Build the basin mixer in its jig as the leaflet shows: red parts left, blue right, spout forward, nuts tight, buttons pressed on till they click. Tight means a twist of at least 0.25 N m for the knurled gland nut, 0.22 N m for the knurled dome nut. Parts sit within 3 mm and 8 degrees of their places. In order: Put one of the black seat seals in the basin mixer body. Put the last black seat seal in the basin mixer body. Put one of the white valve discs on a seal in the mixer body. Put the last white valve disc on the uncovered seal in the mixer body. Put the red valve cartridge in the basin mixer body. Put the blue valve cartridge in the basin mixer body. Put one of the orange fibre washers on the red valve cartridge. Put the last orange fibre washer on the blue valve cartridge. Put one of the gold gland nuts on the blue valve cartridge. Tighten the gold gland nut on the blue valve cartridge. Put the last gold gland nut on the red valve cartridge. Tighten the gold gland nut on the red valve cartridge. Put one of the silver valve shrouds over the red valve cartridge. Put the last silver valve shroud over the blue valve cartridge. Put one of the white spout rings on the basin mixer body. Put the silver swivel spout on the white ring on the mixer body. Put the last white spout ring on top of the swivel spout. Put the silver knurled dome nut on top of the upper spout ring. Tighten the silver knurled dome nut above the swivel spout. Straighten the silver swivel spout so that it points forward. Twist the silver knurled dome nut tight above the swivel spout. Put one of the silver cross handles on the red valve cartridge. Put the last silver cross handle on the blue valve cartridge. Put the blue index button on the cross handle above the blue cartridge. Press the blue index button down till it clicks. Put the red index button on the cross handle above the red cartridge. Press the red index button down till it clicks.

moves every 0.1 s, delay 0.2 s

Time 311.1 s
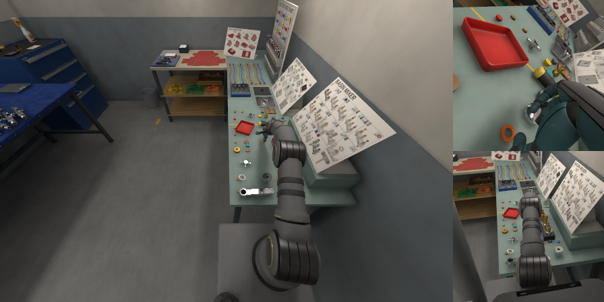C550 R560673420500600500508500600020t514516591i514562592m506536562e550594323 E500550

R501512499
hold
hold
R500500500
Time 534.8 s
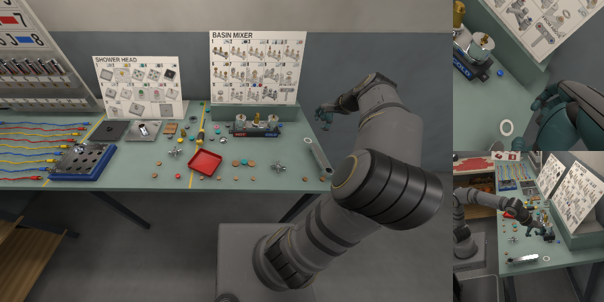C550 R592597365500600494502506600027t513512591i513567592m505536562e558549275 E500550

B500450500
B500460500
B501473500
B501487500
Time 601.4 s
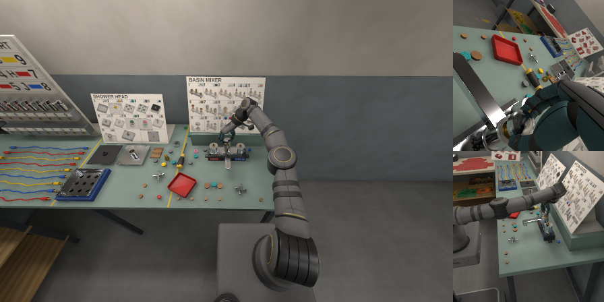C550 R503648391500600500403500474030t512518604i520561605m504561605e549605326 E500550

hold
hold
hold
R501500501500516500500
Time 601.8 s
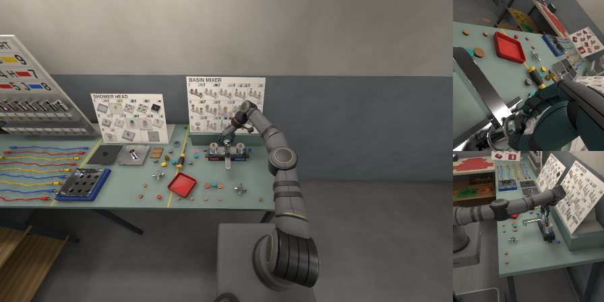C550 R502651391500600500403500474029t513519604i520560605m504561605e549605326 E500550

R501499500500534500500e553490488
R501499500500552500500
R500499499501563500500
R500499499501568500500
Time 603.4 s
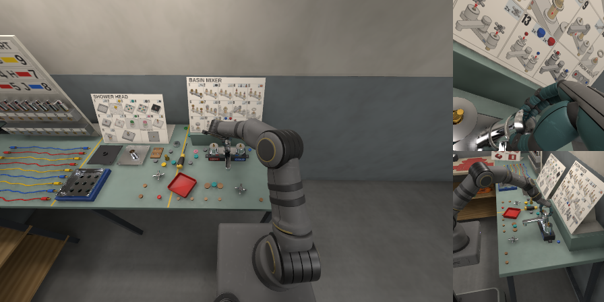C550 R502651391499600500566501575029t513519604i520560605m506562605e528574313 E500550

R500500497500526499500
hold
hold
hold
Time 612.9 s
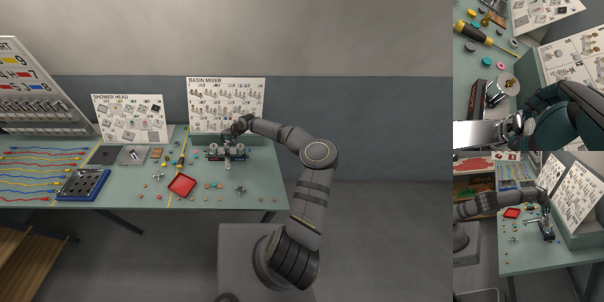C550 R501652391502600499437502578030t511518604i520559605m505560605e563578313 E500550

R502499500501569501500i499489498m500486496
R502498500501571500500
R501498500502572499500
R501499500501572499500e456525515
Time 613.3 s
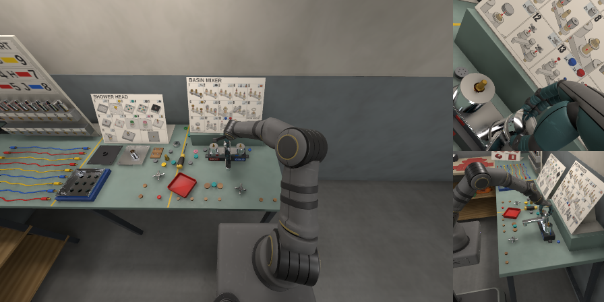C550 R502651391499600498509502600030t512518604i520560605m505561605e540565308 E500550

R500499499501571498500
R500499499500564498500
R499499498500554498500
R499499498500537499500
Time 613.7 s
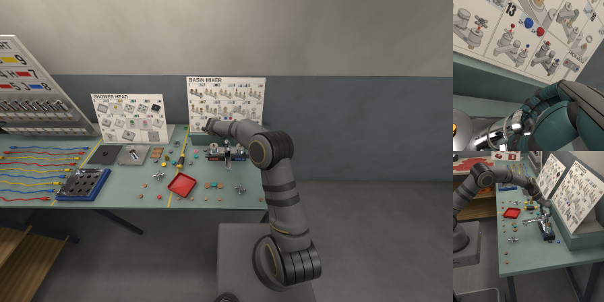C550 R502651392499600500578500563030t513517604i520559605m505559605e526575313 E500550

hold
R500499498499508500500
hold
hold
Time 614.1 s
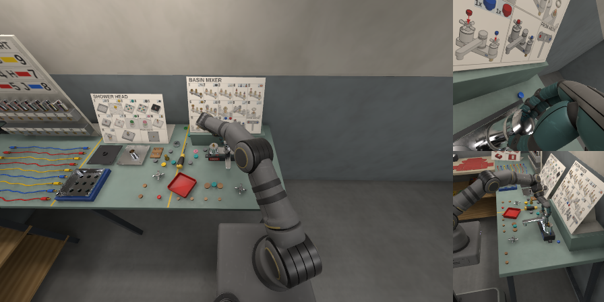C550 R502651391500600501594500534030t513517604i520559605m505560606e520583316 E500550

hold
R499499499500499500500t500514497i499493498m500493497
R499499499500496500500t500502500i500499500m500499500
R499499499500484500500t500499500i500501500m500501500
R500499499500470500500t500498500i500501500m500501500
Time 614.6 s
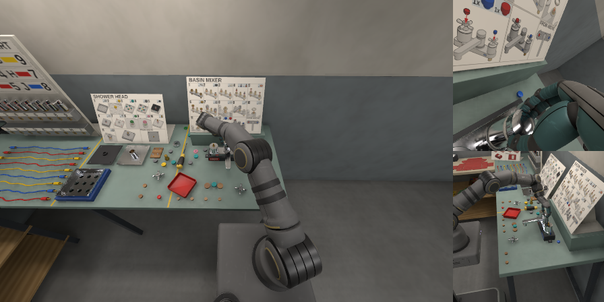C550 R502651391500600500594500535031t513517604i520560605m505561606e520583316 E500550

R500500499500453500500t500498500i500501500m500501500e527461484
R501499499500440500500t500497500i500502500m500502500
R501499499499433500500t500495500i500505500m500505500
R501499499499430500500t499497500i499505500m500505499
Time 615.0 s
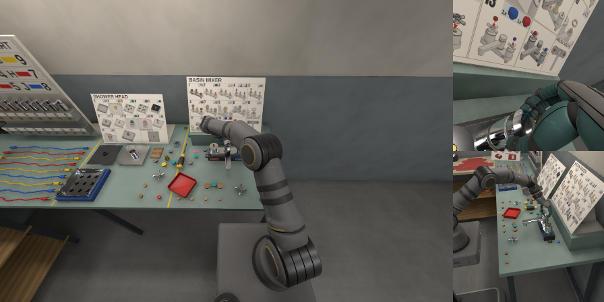C550 R502651391500600500569499572036t513514604i520563606m505563606e527573312 E500550

R501500499499430501500i500503500m501503499
R501500499499431501500e557498499
R501500500500432501500
R501499501501434501500t500501500
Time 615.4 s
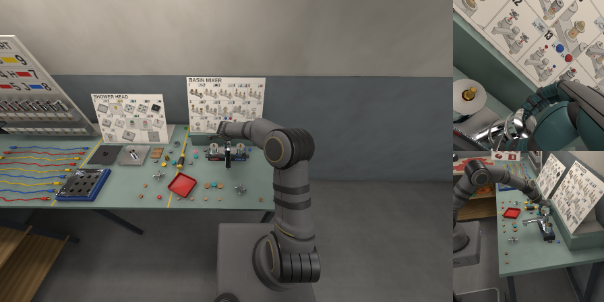C550 R502652391501600498496502600043t513511604i520567606m505567605e542565308 E500550

R501496503501433502500m500499500
R502494504501432503500
R504494504500430503500
R504497503499429503500
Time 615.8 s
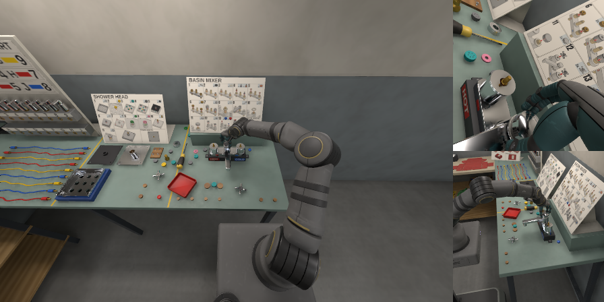C550 R501652391503600500428503569042t513512604i520567606m506567605e565581314 E500550

R503500500499435503500
R501502499498444502500
R501502498499461501500
R501502498499478501500
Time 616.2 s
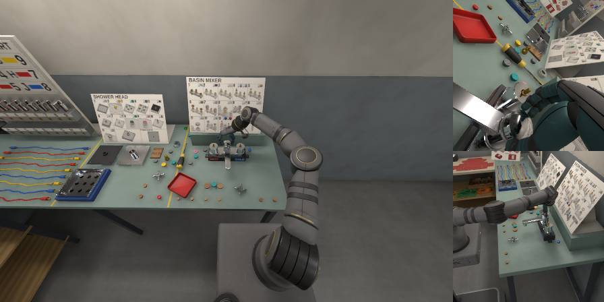C550 R502651392501600501400501501042t513512604i520567606m506566605e561601323 E500550

R501501498
R501500499499498500500
hold
hold
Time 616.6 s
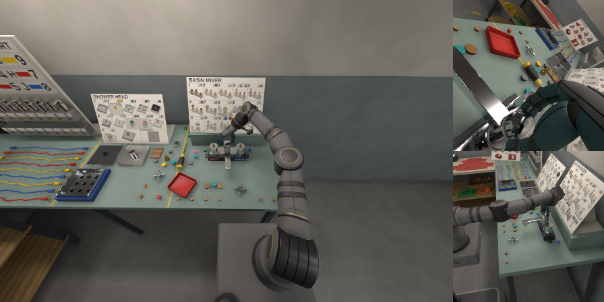C550 R502651391500600501402500482042t513512604i520567606m506566605e554604325 E500550

hold
R500500499500501500500t500504500i500496500m500496500
R500500499500502500500t500505500i500494500m500495500
R501499500500503500500i500494500m500495500
R501499500500505500500t500499500i500494500m500495500
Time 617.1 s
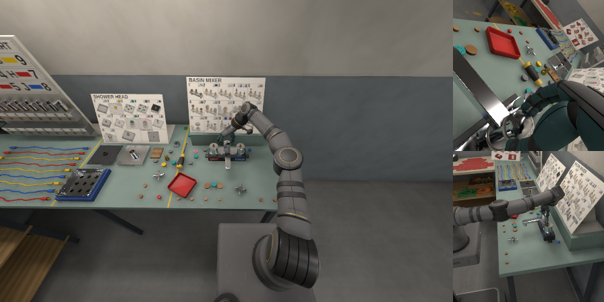C550 R502651391500600500402500483038t513514604i520565606m506564605e554604325 E500550

R501499500500516500500i500494500m499500500e523496494
R501499500500529500500t501508499i499496499m500497499
R501499500500546500500t502519496i498493498m500494498
R501499500500559500500t502525494i498490497m500490497
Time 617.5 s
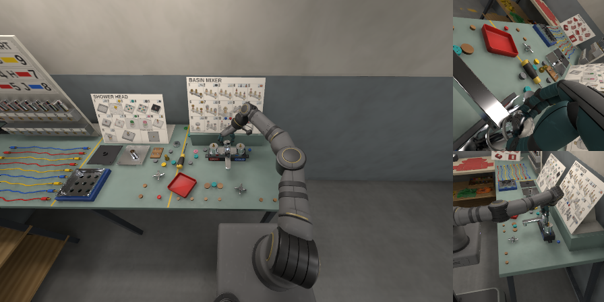C550 R502651391501600500400501493034t512514605i521560606m505561605e560603323 E500550

R500499499500567501500i498489497e519439472
R500500498501570501500t502524494i498487497m499490497
R500501498501569501500
R501501498501567501500t504524493e430430475
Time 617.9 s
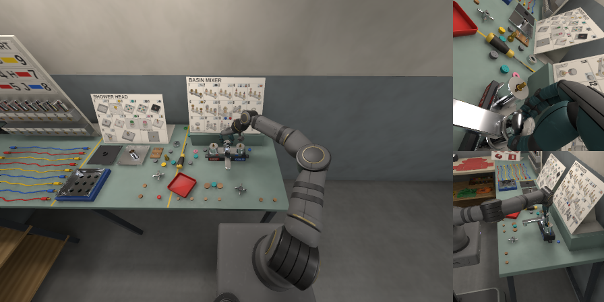C550 R502651391502600499417502556030t512517604i520559605m505560605e567585315 E500550

R501500499500567501500
R501499500501569501500
R501499500501571500500t507521494m500488496
R501499500502572499500
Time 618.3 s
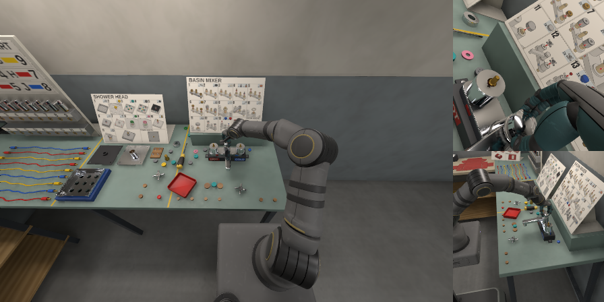C550 R502652391500600498479502598029t510519604i520561606m504561605e544566308 E500550

R500499500501572499500
R500499500501571498500
R499499499500564498500t501522493m500490497e465543522
R499499499500554499500
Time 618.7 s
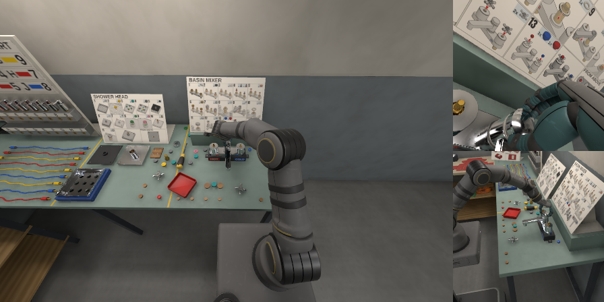C550 R503651391499600500557501582030t514517604i520560606m504559604e528571311 E500550

R499499498500537499500
hold
hold
R500499499499502500500
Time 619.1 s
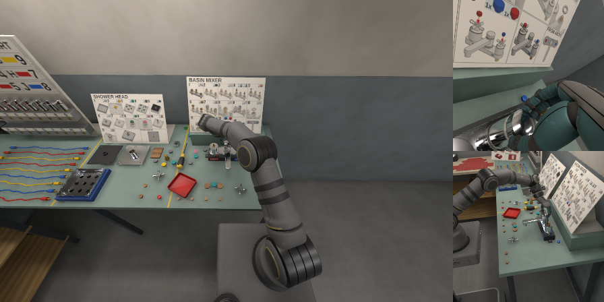C550 R502651391500600501593500537030t512517604i520560606m504559605e521583316 E500550

R500499499
hold
hold
R500499499500499500500t501514497i499492498m500494498
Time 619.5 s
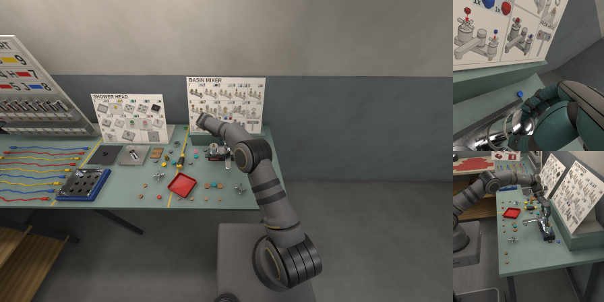C550 R502651391500600500594500534030t513518604i520560606m504560605e520584316 E500550

R500499499500496500500t500502500i500499500m500499500
R500499499500484500500t500499500i500501500m500501500
R500499500500471500500t500498500i500501500m500501500
R500499500500453501500t500498500i500501500m500501500
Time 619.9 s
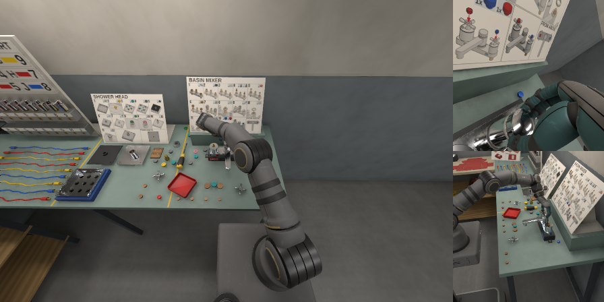C550 R502651391500600500592500539033t513516604i520562606m504561605e521582316 E500550

R501499500500441501500t500497500i500501500m500502500
R501499499500433500500t500495500i500505500m500505500e539462479
R501500498500430500500t500497500m501505500
R501500498499430500500i500503499m501503500
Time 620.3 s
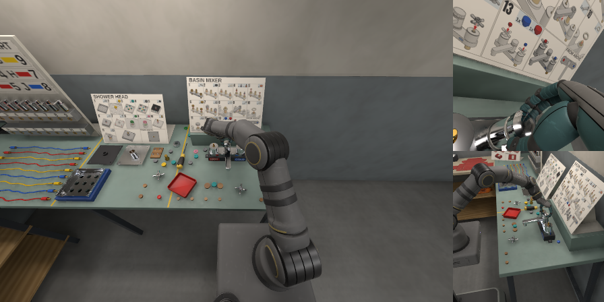C550 R502651391500600500554500584038t513513604i520564606m504564605e530569310 E500550

R501500499499430501500m501500500
R501500500500432501500
R501499501501434501500
R501497503501434502500e582566523
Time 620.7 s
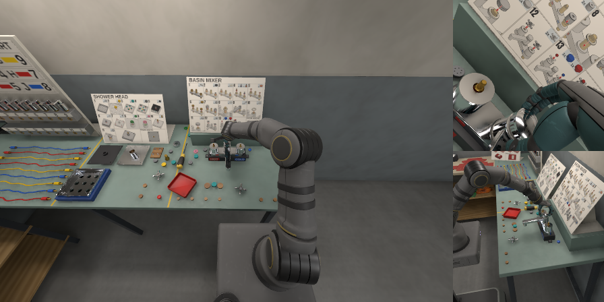C550 R502652390502600498477502597043t513512604i520567605m505567605e547567309 E500550

R502494504501432503500
R504494504500430503500i500499500
R505496503500429503500
R504500501499435502500
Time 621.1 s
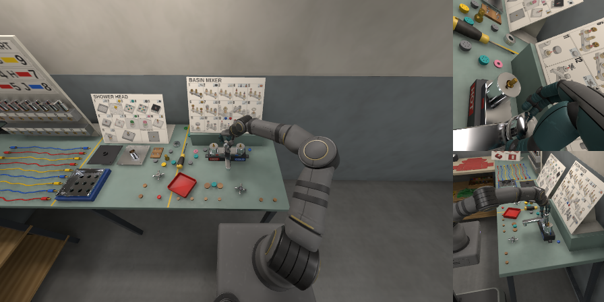C550 R501651391502600500416502554043t513512604i520567605m505566605e568589316 E500550

R502501499498444502500
R501502498498461501500
R500501497499478501500
hold
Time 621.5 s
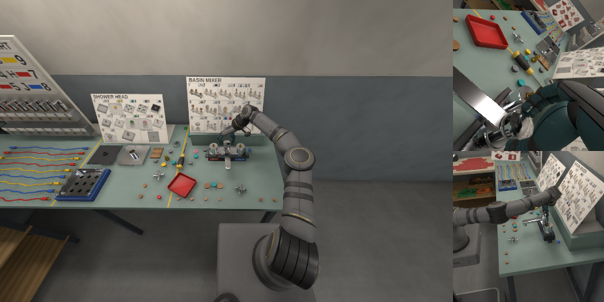C550 R502651391500600501401500490042t513511604i520566605m505566605e557603324 E500550

R501500499
hold
hold
R501500500499501500500t500504500i500496500m500496500
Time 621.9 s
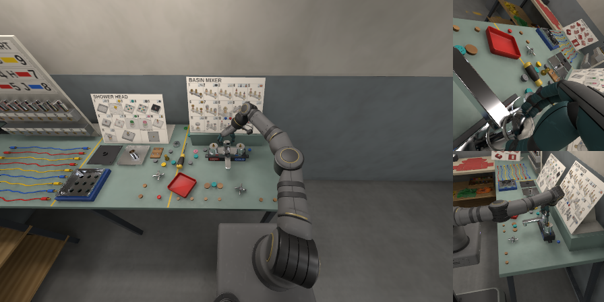C550 R502651391500600501402500482042t513511604i520566605m505566605e554604325 E500550

R501500500499502500500t500505500i500495500m500495500
R501499500500503500500t500505500i500495500m500495500
R500499500500505500500t500504500i500495500m500495500
R500499500500516500500t500499500i500495500m500494500
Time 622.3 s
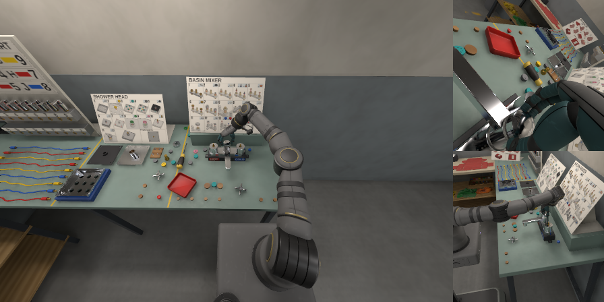C550 R502651391500600500401500484034t513515604i520562605m505562605e554604325 E500550

R501499500500529500500t500503500i500499500m500498499e537487487
R501499500500547500500t501513498i499496499m500495498
R502499499500559500500t502523495i498492498m500492497
R501500499500567501500t502524493i498490497m499490496e519440472
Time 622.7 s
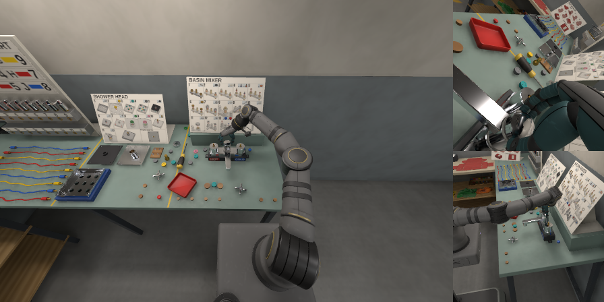C550 R502651391501600500402501520032t513516604i520560605m506560605e563600322 E500550

R500501498500569501500t502524493i498488497m499488496
R500501498500568501500
R500501498500567501500e429429475
R501500499501567501500m500487496
